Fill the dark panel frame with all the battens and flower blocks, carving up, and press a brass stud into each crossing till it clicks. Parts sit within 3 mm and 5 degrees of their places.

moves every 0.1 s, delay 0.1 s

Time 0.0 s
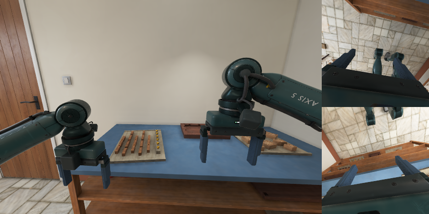C513 R543549316500600500400499508110e605527287 L447573321501600499600499492110e386549291 E505512

hold
R500497500 L500497500
R500490500e500491500 L500490500e500491500
R500482500e500482500 L500482500e500482500
R500476500e500477500 L500476500e500477500
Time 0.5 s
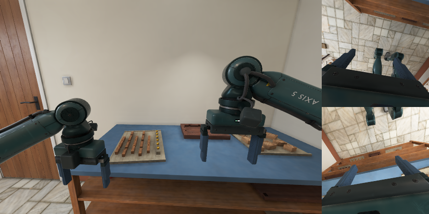C513 R543548316500600500400499508110e605528287 L447572321501600499600499492110e386550291 E505512

R500476500e499477500 L500476500e501477501
R500478500e499479500 L500478500e501479501
R500485500e501483500 L500485500e499483499
Re502490500 L500493500e499490499
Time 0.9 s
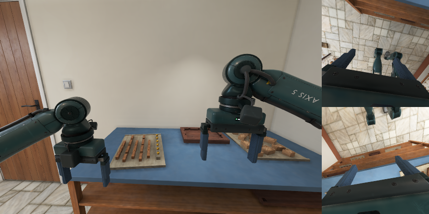C513 R543547316500600500400500508110e604528287 L447571321501600499600499492110e386550292 E505512

Le499497500
hold
R500499500
hold
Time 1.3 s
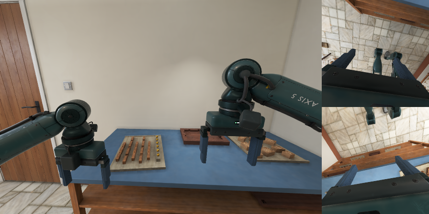C513 R543549316500600500400500508110e605528287 L447573321500600499600499492110e386550291 E505512

E497501
E482505
E454513
E420523
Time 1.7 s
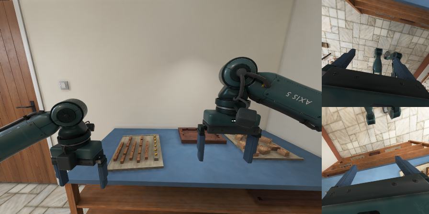C513 R540548318500600500400500504110e602527291 L444572319501600499600499495110e384549287 E502513

E388531
E366538
E356540
E360539
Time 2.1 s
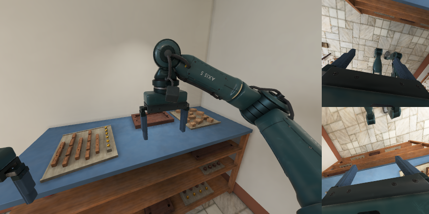C521 R495546327499600500409500459110e564524331 L409570284501600500591499541110e370547229 E476521

E377535
E405527
E442517
hold
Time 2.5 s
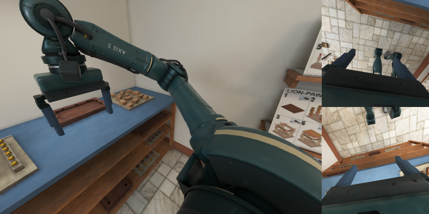C529 R449543313500600500440500420110e506521349 L394567234501600500560499580110e387544166 E446529

hold
hold
hold
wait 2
R500510501500501500460e505500502 L504506494e504497490
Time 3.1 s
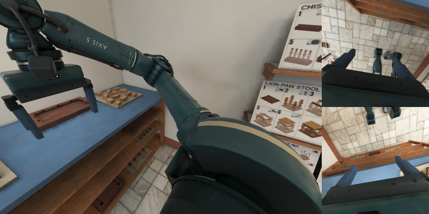C530 R444542309500600500446500416110e499521350 L394566227501600500555499584110e391543159 E443530

R501522502500504500460e511499504 L509513487e509495478
R502536508500512500460e520499507 L514521477e516494466
R503544514499521499460e525499508 L519527470e520499460
R504543520498528499460e522505508 L519528470500500501500
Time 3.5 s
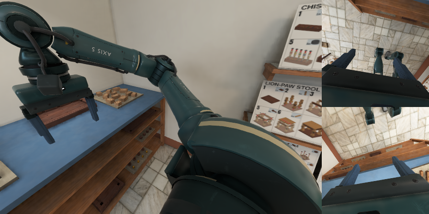C530 R444551311500600500439500421090e504521351 L397572222501600500555500584110e395541151 E443530

R504536522498532499460e520511509 L517525474
R504529523498533499464 L512518481
R504524524499534499500 L508511488
R504520524499534500500 L504505494
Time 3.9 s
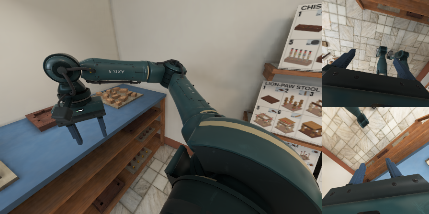C530 R446568320501600497410500455054e512525355 L404582211499600500555500584110e403543137 E443530

R503517523498534500500
R503515524498534500500
R503514524498534500500e517506503
R504513524499534500500e516504502
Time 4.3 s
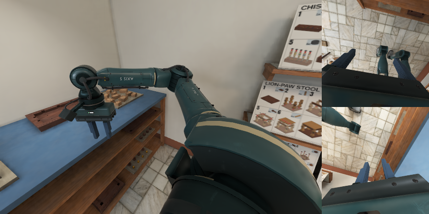C530 R447575331499600494400500505036e519529357 L405583209500600500555500584110e405543135 E443530

R503512524499534500500e514507502
R503511523499534501500e514509502
R503510524499534501500
R503509524499534501500
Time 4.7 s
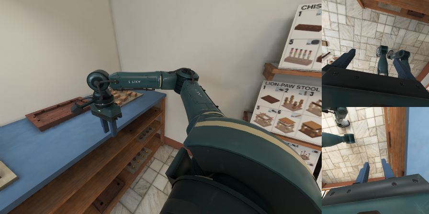C530 R449581341495600493415500553036e526532358 L405583209500600500555500584110e405543135 E443530

R503509524499534502500
R503508525499534502500
R503508525499534502500
R503508525500533501500
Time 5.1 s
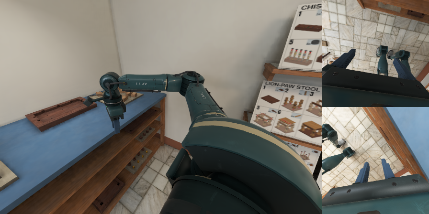C530 R450584352490599495452500588036e531535358 L405583209500600500555500584110e405543136 E443530

R503507525500533501500
R503507525500534502500
R503506525500534502500e508498499
R504506525501534502500e506497499
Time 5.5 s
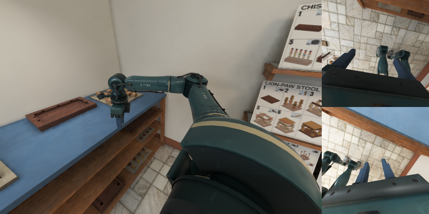C530 R452588362486599500500500600036e535537358 L405583209500600500555500584110e405543136 E443530

R504505526501534502500e503502500
R504506526501534502500e502502500
R504506526501534501500
R504505525501534501500
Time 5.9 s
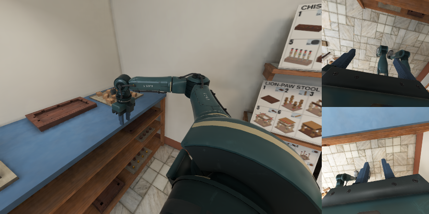C530 R454590374485599508549500587036e537536358 L405583209500600500555500584110e405543136 E443530

R504505525502534501500
R505505526502534501500
R505505526502534501500
R505505526502534501500
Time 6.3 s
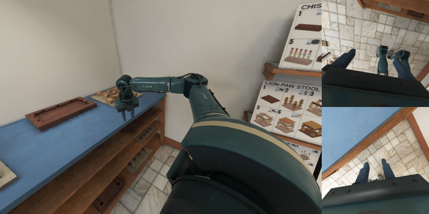C530 R455592385490598516585500553036e535537358 L405583209500600500555500584110e405543136 E443530

R505505524502534500500
R506505524502533500500
R506505523502531500500
R505505520502527500500
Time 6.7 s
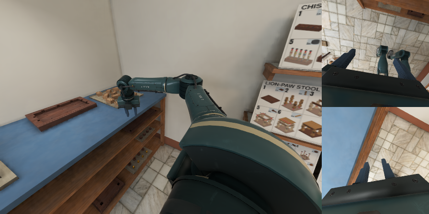C530 R458594395499598522600500505036e530537358 L405583209500600500555500584110e405543136 E443530

R503506515502521500500e487497500
R502507509501513500500e491497500
R501506505501507500500e496502500
R501504502500503500500e499503500
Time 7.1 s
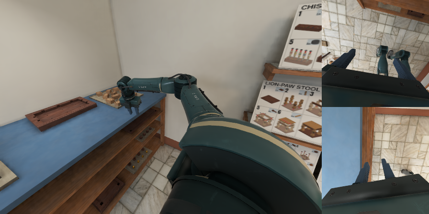C530 R460597402506597523596500474036e525537358 L405583209500600500555500584110e405543136 E443530

hold
L500500500
hold
hold
B500498503
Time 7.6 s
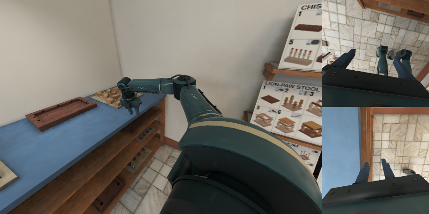C530 R460598402506597523596500471036e525538358 L405583209500600500555500584110e405543136 E443530

B501496508
B501493514
R500501500 B501490519
B502486525
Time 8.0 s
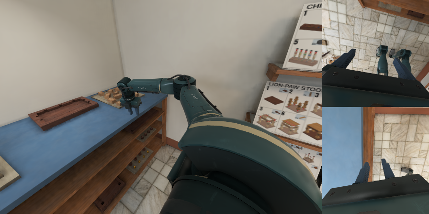C530 R460598402506597523596500471036e525538358 L405583209500600500555500584110e405543136 E443530

B503483531
B503481536
B504479541
B504476545
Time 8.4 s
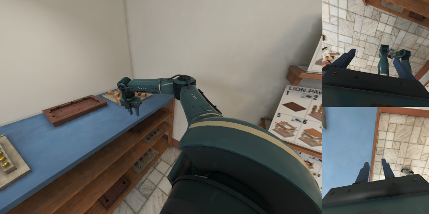C530 R460598402506597523596500471036e525538358 L405583209500600500555500584110e405543135 E443530

B505473550
B505471554
B506469559
B506468562
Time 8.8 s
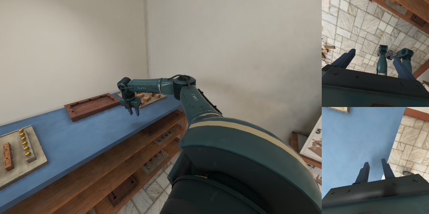C530 R460598402506597523596500471036e525538358 L405583209500600500555500584110e405543136 E443530

B507466565
B507464567
B507463570
B507462572
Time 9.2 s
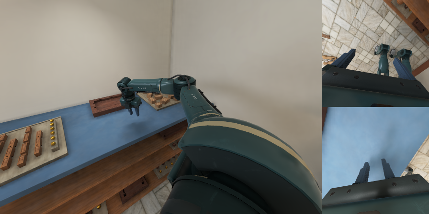C530 R460598402506597523596500471036e525538358 L405583209500600500555500584110e405543136 E443530

B508461574
B508460575
B508460575
B508461575
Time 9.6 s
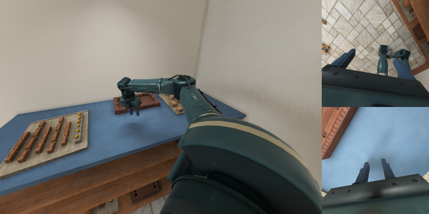C530 R460598402506597523596500471036e525538358 L405583209500600500555500584110e405543135 E443530

B508461575
B508461574
B508461573
B508462571
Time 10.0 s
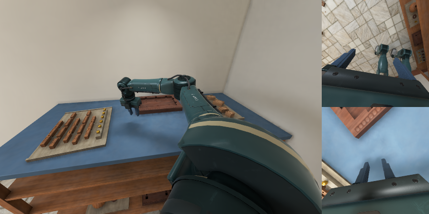C530 R460598402506597523596500471036e525538358 L405583209500600500555500584110e405543136 E443530

B507464570
B507465567
B506466564
B506468560
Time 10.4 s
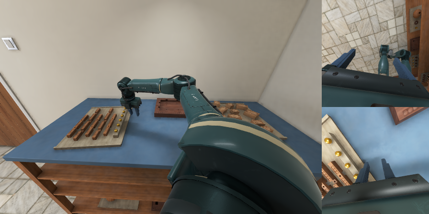C530 R460598402506597523596500471036e525538358 L405583209500600500555500584110e405543136 E443530

B506470558
B505472554
B504474549
B504476544
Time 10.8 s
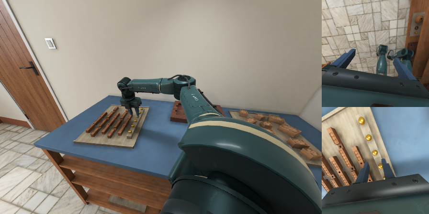C530 R460598402507597523596500471036e525538358 L405583209500600500555500584110e405543135 E443530

B504479539
B503482535
B502485529
B502487524
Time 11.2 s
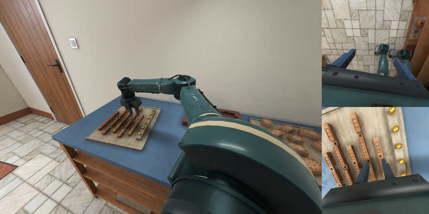C530 R460598402507597523596500471036e525538358 L405583209500600500555500584110e405543135 E443530

B502490518
B501493512
B500497506
hold
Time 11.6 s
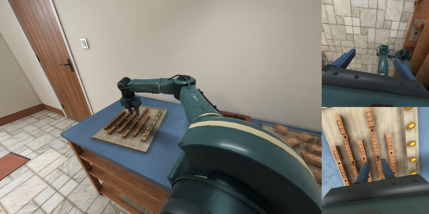C530 R460598402506597523596500471036e525538358 L405583209500600500555500584110e405543135 E443530

hold
hold
hold
hold
hold
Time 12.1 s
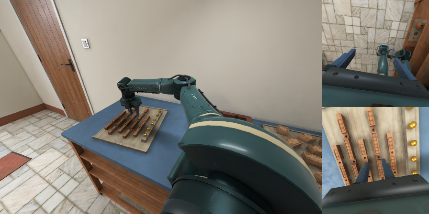C530 R460598402506597523596500471036e525538358 L405583209500600500555500584110e405543136 E443530

hold
R505507502500501500492
R509515503500502500500
R509525503
R505531501
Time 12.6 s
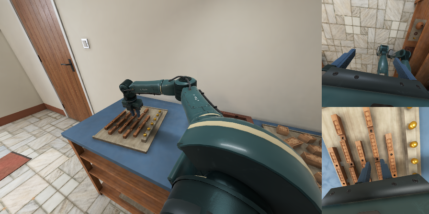C530 R462601403507597523595501470028e526539358 L405583209500600500555500584110e405543136 E443530

R501527501
R500517500
R500508500500500500500
hold
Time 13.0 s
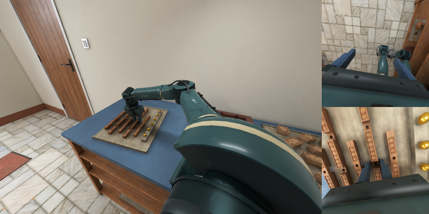C530 R463612403507597522595500470028e526543358 L405583209500600500555500584110e405543136 E443530

hold
R499499500500500500481
hold
R500500500
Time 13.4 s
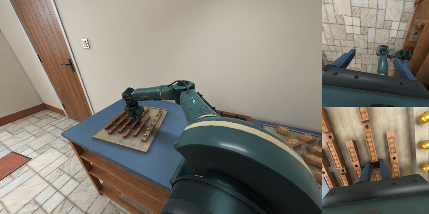C530 R463612404507597522595500469020e525543358 L405583209500600500555500584110e405543136 E443530

hold
hold
hold
R500491500
R500481500
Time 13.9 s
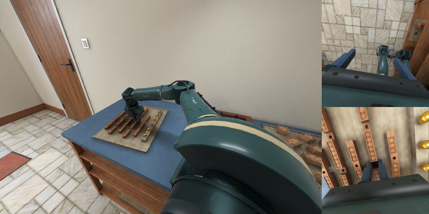C530 R463612404507597522595500469018e525543358 L405583209500600500555500584110e405543136 E443530

R500473500
R502471500500501500500
R512478500500504500500
R524488501500509500500
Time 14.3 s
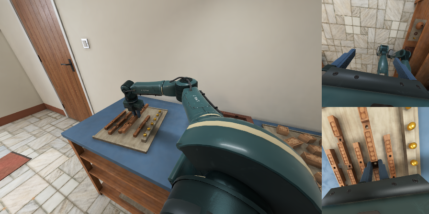C530 R464601404507597522595500468018e527540358 L405583209500600500555500584110e405543136 E443530

R542494503500514499500
R555495503500519499500
R562496503501521500500
R564497503501522499500
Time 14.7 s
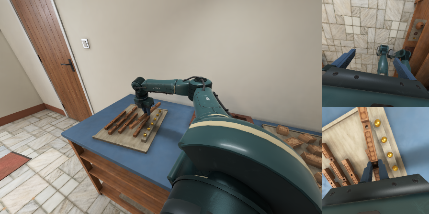C530 R483598404512597520585500447018e540540357 L405583209500600500555500584110e405543136 E443530

R564498503500522499500
R564498503500522499500
R564498503500522499500
R564499502500522499500
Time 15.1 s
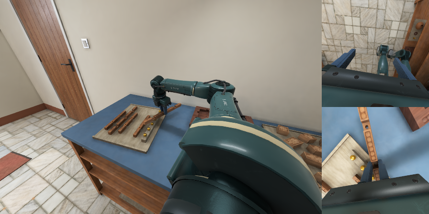C530 R511597406519597516564500423018e559542352 L405583209500600500555500584110e405543136 E443530

R564499503500522499500
R564499503500522499500
R564500502500522498500e524509483 Le499500500
R564500502501522498500e521509483
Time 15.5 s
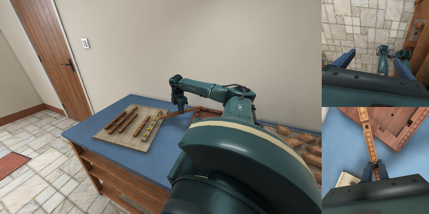C530 R538597407524597509535500406018e572544344 L405583209500600500555500584110e405543136 E443530

R563500503500522499500e517509485
R563500503500522499500
R563501502500522499500
R563500502500522499500
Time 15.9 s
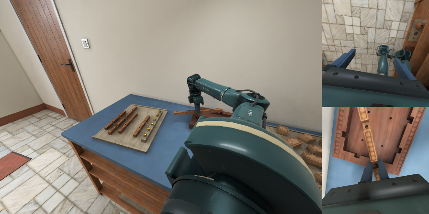C530 R566597407527596500503500400018e580548338 L405583209500600500555500584110e405543135 E443530

R563500503500521499500
R560501503500521498500
R552502503500518498500
R542502503501515499500
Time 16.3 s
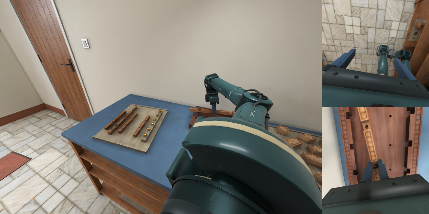C530 R592598408526596491471499404018e581547337 L405583209500600500555500584110e405543135 E443530

R529503502501510499500
R518505502500506499500
R507505502
R501505501
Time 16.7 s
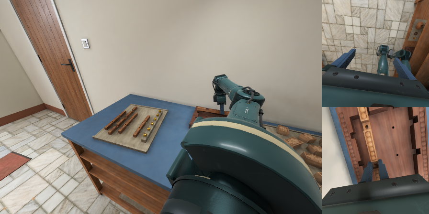C530 R604600408526596487458499409018e577546340 L405583209500600500555500584110e405543135 E443530

R500505500
R500505500
hold
R499501501
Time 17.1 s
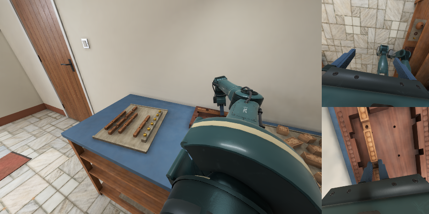C530 R604602408526596488458500409018e577546341 L405583209500600500555500584110e405543135 E443530

R500500500
hold
hold
hold
R501501497
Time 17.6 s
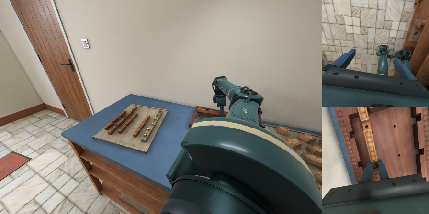C530 R604602408526596488458500409018e577546341 L405583209500600500555500584110e405543135 E443530

R502503494e508505492
R502504495e506507494
R500505498e502504498
R498506501
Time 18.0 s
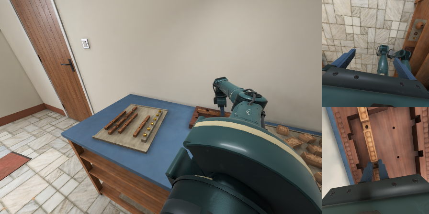C530 R604603407526596488458500409018e579548339 L405583209500600500555500584110e405543136 E443530

R498508501
R498509501
R499509501501500501500
R499509500501500502500
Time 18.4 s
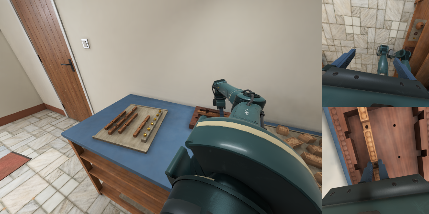C530 R604606407526596488458500409018e578548339 L405583209500600500555500584110e405543135 E443530

R500509500501500503500
R500508500501500503500
R500506500501501502500
hold
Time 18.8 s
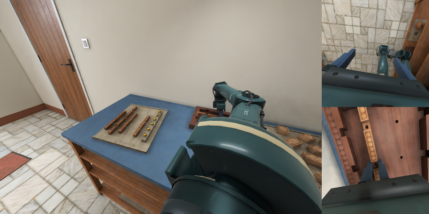C530 R604610407522597489458500409018e579549339 L405583209500600500555500584110e405543135 E443530

hold
R501501500500500500500
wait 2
R500502499500500500510
R500502499500500500507
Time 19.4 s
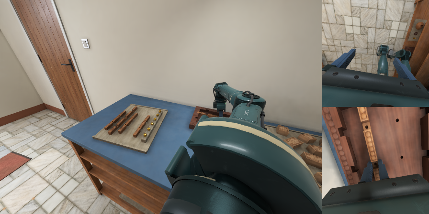C530 R604610407522597490458500409018e579549339 L405583209500600500555500584110e405543136 E443530

hold
hold
R500498500
R501491500
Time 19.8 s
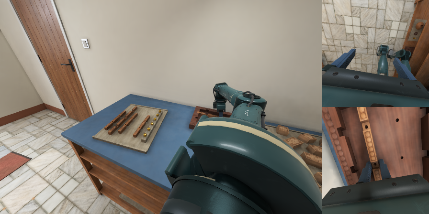C530 R604611407522597490458500409025e579549338 L405583209500600500555500584110e405543135 E443530

R501483500
R501476500
R498472501500500500511
R489467500500497500500
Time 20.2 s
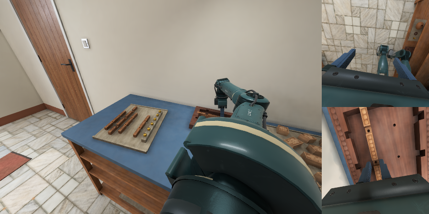C530 R604603407521597490458500409025e580548338 L405583209500600500555500584110e405543135 E443530

R476463500500492501500e505500494
R459466500501486501500
R444472500501482502500
R437479499500480503500
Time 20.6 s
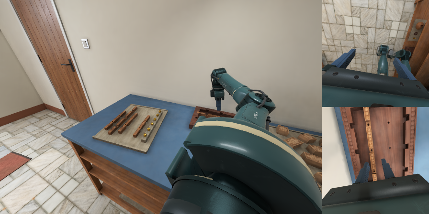C530 R591589407521598494472501404036e582547336 L405583209500600500555500584110e405543135 E443530

R434484499500479503500
R432489500500479503500
R431491499499478503500
R431493499499478504500
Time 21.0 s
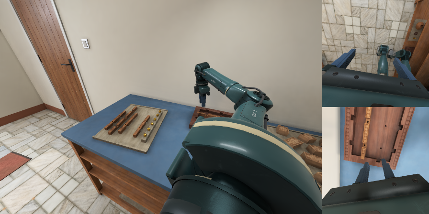C530 R563583407518598501502500400036e581546337 L405583209500600500555500584110e405543135 E443530

R431495499499478504500
R431497499499479504500
R432498499499479503500
R432499499499478503500
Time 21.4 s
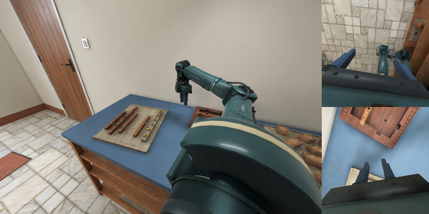C530 R533581407512599504534500406036e572543344 L405583209500600500555500584110e405543135 E443530

R432501499498478503500
R432503499498479503500
R432504499498479503500e458491515
R432505498498479503500e455491514
